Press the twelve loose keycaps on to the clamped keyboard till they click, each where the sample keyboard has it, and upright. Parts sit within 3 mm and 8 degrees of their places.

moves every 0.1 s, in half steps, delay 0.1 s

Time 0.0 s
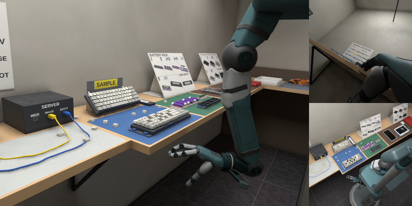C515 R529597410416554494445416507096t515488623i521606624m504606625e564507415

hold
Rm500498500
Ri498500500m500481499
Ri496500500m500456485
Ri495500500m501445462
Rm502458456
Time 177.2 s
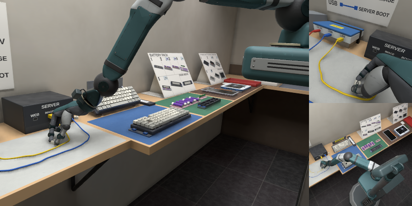C515 R428576410474588461416500555006t515531625i516558626m507544572e517459417

R533466520500504503500
R558458533505502496500
R581466544508500494500
R596476550510500493500
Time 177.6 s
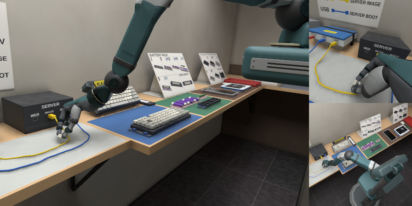C515 R436571415468585459421500561006t515530625i516558626m507544572e519450419

R601482553511500491500
R604484554511500491500
R604486554511502491500
R603486555510502490500
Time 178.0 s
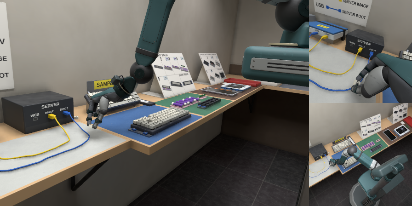C515 R457567426472590466421499562006t515530625i516558626m507544572e524437425

R603486555510504490500
R604486557510504490500
R604486557511504491500
R600488555511504491500
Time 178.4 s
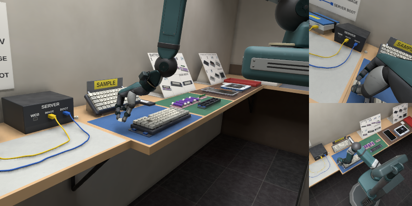C515 R477564437476593472423500564006t515530625i516558626m507544572e530429433

R590492549508506491500
R573498540507506492500
R550504529506504495500
R528506517
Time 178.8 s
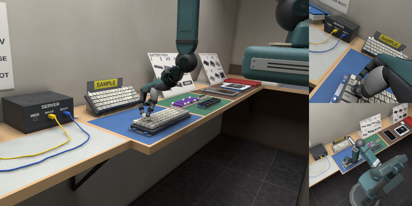C515 R498562448481596480426500567006t515530625i516558626m507544572e535424441

hold
hold
hold
hold
R497512502499500498500
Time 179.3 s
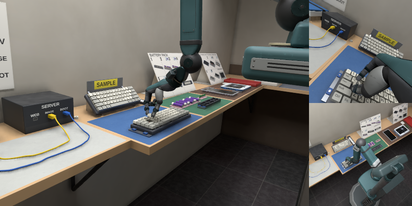C515 R502563450482597481426499567006t515530625i516558626m507544572e536425443

R494522505
R494524505
R498520501
R500512500
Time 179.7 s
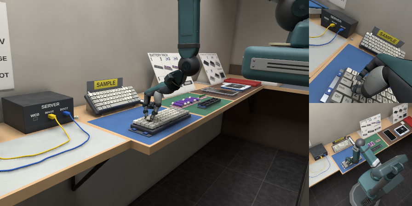C515 R501566451483597481426500568006t515530625i516558626m507544572e534428444

hold
hold
Rt500501500i500499500
Rt500501500i500501500
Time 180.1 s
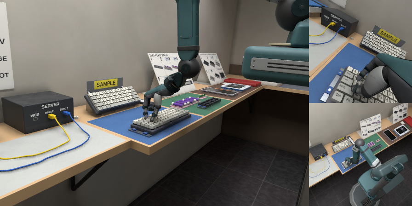C515 R501568451483597481426500568006t515530625i516558626m507544572e533429444

Rt500498500i500502500
Rt500495500i499504500
Rt500494500i499505500
Rt500495500
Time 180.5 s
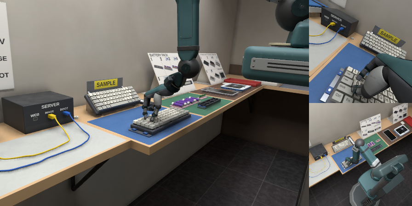C515 R501568451483597481426500568009t515529625i515560626m507544572e533429444

Rt500496500
Rt500497500i500503500
R500498500t500497500
R500494500
R500492500t500501500i499502500
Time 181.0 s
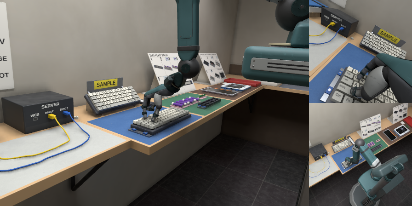C515 R501567451483597481426500568015t515524624i515564626m507544572e533429444

Rt501504500i500501500m500500501
Rt501505500i500500499m500500502
Ri500499500
Rt500502500
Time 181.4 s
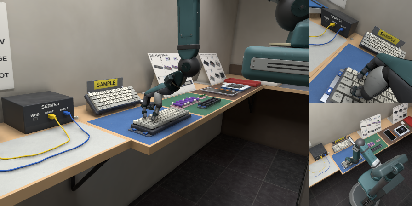C515 R501566451483597481426500568014t515526624i515565626m507544573e534428444

R498498504504498505500
R494494509510496510500
R491494512513496513500
R492498509511496514500
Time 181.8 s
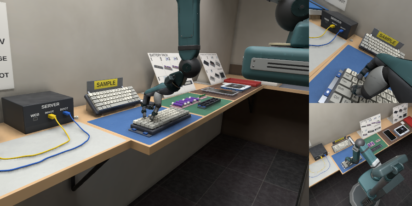C515 R500566452480597484425495566011t515529624i515565626m507544574e533429445

R496504505507498510500
R500512503
R498516501
R501520502
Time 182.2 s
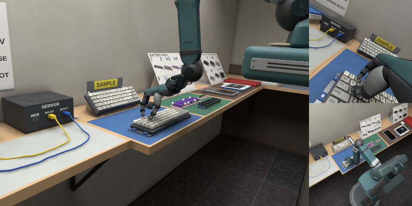C515 R499566454473596489425487565011t515529624i515565626m507544574e532433446

R501522502
hold
R494508502
R494488502t498496502
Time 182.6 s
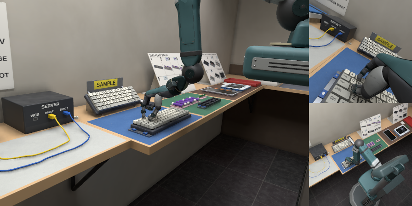C515 R500567453474596489425487565008t516532623i515565626m507544574e531434446

R496480501
R500484500t499499500
Rt500501499
hold
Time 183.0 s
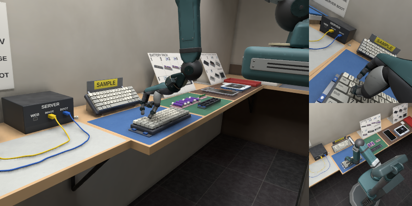C515 R499565454473596489425487565012t515528625i515565626m507544574e533431445

hold
R476484505494500489500t501505500i501494500
R448470515488500481500t500504500
R417470523493496480500t500504500
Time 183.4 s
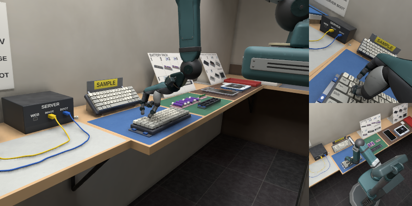C515 R497564454476596487425490565009t515530624i515564626m507544574e534429445

R393482529499490486500
R377490534503486490500t501505499i501493498m500500499
R374496533507486492500t500502500i500499500m500499500
R374496533509484496500t500504499i500494498
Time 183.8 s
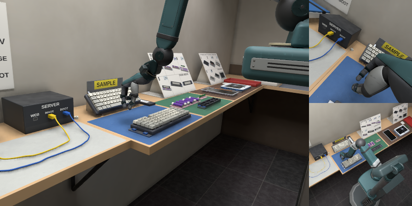C515 R476560459488598484420500560002t515534624i516558625m507544574e535426442

R374498533509484496500t499500501i499503501
R374500533508486497500
R377502534509486498500t500499501
R383514532509486498500
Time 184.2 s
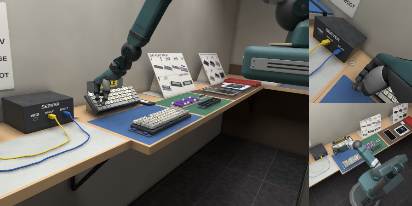C515 R452559466494599488414501552000t515536624i516556625m507543574e528437442

R398530528509488498500
R432544519506492501500
R466548508504496502500
R490532503
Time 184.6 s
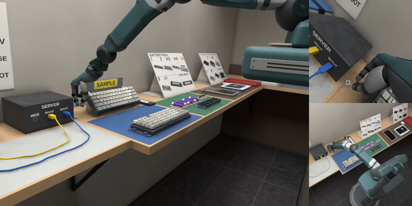C515 R428565472498600493410501543000t515536625i516558626m507543574e522457443

hold
R500502503
hold
hold
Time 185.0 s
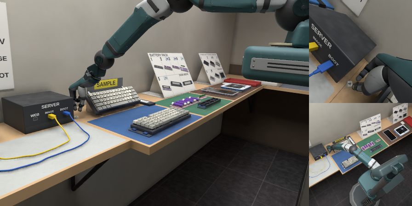C515 R426569472497600494409500542000t515536625i516558626m507543574e521462443

R503498498507496512500
R505496496518492527500
R508496497526490541500
R506498495529490548500
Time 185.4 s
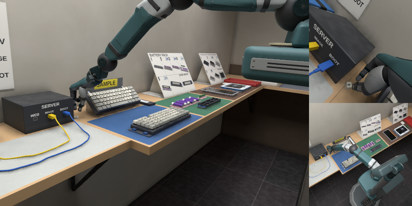C515 R426568472488599499409489539000t515536625i516558626m507543574e521460443

R498512494522492539500
R486526495513496523500
R488532497506498511500
R496528498
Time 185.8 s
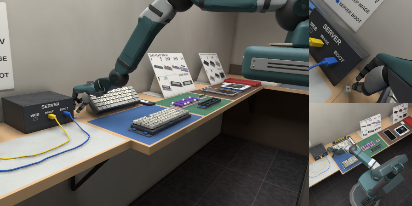C515 R425570472462591513414459530000t515536625i516558626m507543574e521463443

R500516500
R502508499t500499500
R506506495
R513506490
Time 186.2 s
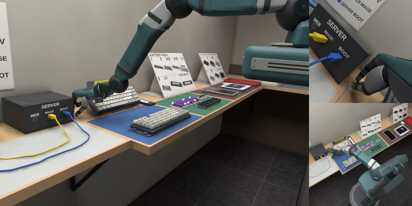C515 R424573472460591514414457530000t515538624i516558626m507543574e520467443

R517504487t500495501
R519504485500498500500
R517504487t500494502
R517504487t500493502
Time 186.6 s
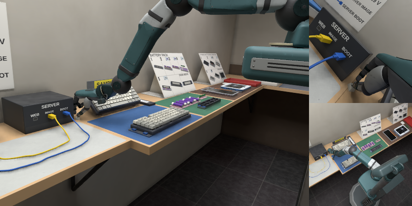C515 R427574470459590514414457529000t515539623i516558626m507543574e520465442

R517504487
R517504487t500492502
R517504487499498498500
R519506485t500492502
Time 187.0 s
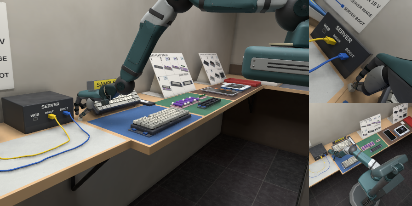C515 R430573467459590513414457529000t515538624i516558626m507543574e520462441

R519506485t500492502
R517506487t500491502
R519506488500498497500
R520506487
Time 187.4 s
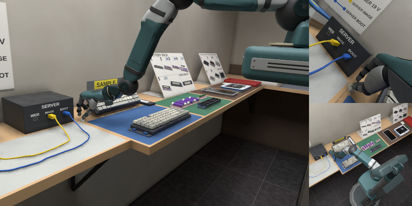C515 R434573464459590513414457528000t515537624i516558626m507543574e520460441

R519506485t500490502
R517506487
R517508487t500490501
R519508485499498498500
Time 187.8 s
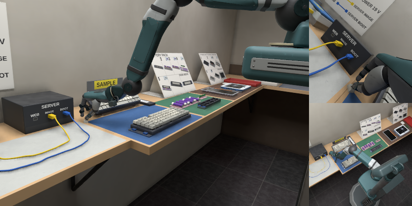C515 R437573462459590513414457527000t515537624i516558626m507543574e521458440

R519508485
R517506487
R517506487
R519508485t500493502
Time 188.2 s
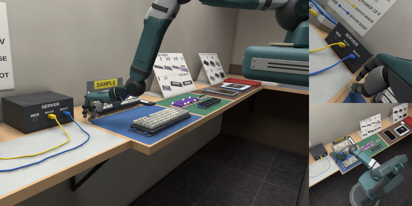C515 R441573459459590512414457526001t515535624i516558626m507543574e521456439

R519508485500498500500
R520508487
R519506488
R517506487500498497500t499491503
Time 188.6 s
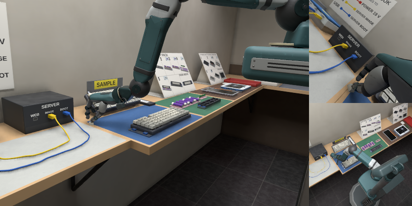C515 R444573457459590512414457526000t515536624i516558626m507543574e521455438

R511506491
R505504496
R503490500
R503474500
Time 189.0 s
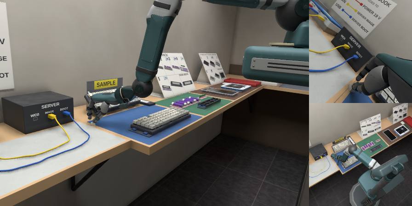C515 R447573455459590512413457525000t515535625i516558626m507543574e521454438

R500476500t500498500
Rt501505499
Rt501507498
hold
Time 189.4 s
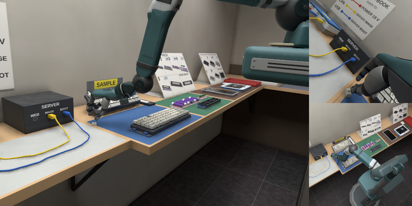C515 R447569455459591512413458525006t515530626i516558626m507543574e522450437

R500498500500500497500t500499499i499505500
R502498499506494488500t500491500i500510500
R500498497515486476500t500491500
R498498494525476463500i500506500
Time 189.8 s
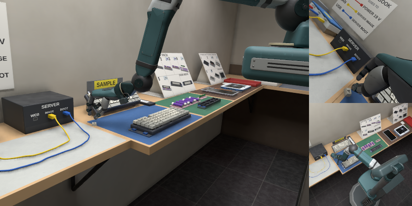C515 R447569455463592513411461522006t515532625i515562626m507543574e522449437

R500500493531466458500
R501498492535460460500
R503498490533460464500
R502500493526466475500
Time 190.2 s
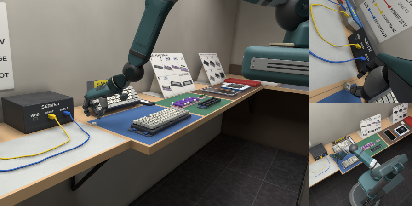C515 R448569454484595528401485494015t515526625i516568626m507543574e523444435

R502502496519476485500
R503500498510488493500
hold
R500500500500500500500
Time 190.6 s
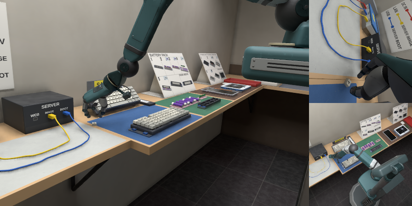C515 R449569454490591539403500475015t515525625i516568626m507543574e523442434

hold
R499504498
R499516498
R500530500
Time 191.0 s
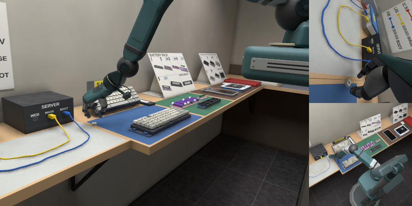C515 R449570453490591539403500474015t515525625i516568626m507543574e523443434

R500536500
R500530500
R499516498
R500506500
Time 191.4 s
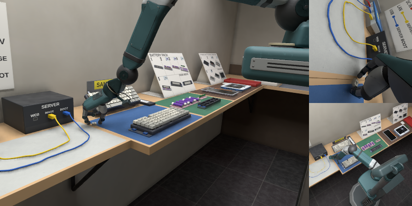C515 R448576453490591539403500474015t515525625i516568626m507543574e521448434

hold
hold
Rt500506500i500494500
hold
Rt500506500i500494500
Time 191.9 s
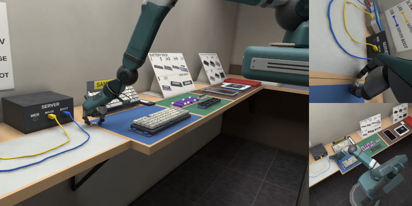C515 R448576453490591539403500474012t515528625i515566626m507543574e521449434

Rt500506500i500493500
R503500500t500505500i501493500
Rt500505500i501492500
Rt500502499i501495498
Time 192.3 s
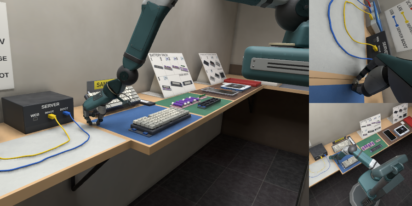C515 R449576453490591539403500474004t515533625i515560627m507543574e521449434

R500502500498502501500m500500499
R500502503489512499500m500500498
R496500505478524494500t501503499
R496500508466538496500
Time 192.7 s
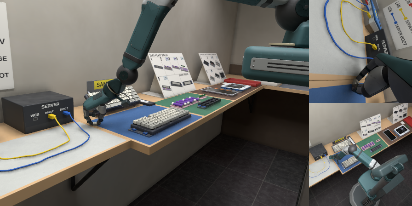C515 R449576453493594535402499481004t514532625i516559626m507543573e521449434

R497500510459550499500
R499500508457556503500
R500502507458558507500
R503502508460558510500
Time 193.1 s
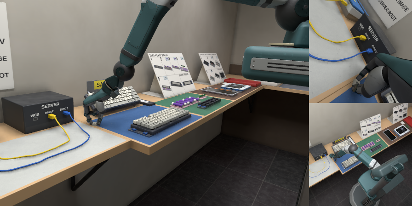C515 R448576454500600507402499518004t514532625i516559625m507543572e522449436

R503502508461556515500
R505502506463556521500
R508502507464556525500
R509504506463552531500
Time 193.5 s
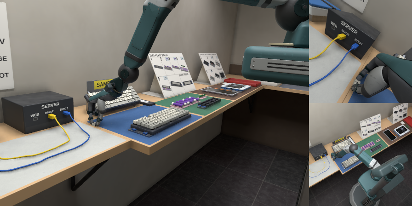C515 R449576454485597480418499557004t515532625i516559625m507543572e522449439

R508506504464550535500
R510508503466546541500
R510508503468540544500
R508508501475528539500
